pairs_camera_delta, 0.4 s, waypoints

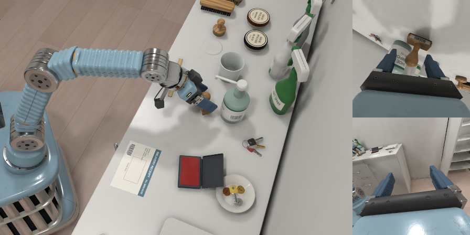R -857 307 750, 93 36 0, -32 82 -48, 94. L 93 -60 1056, 67 34 66, -28 -70 65, 75. Camera 945, 5 -49 -87

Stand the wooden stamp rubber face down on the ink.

L: position x=+4 y=+2 z=+4 rotation rx=+0.0 ry=+0.2 rz=-0.1
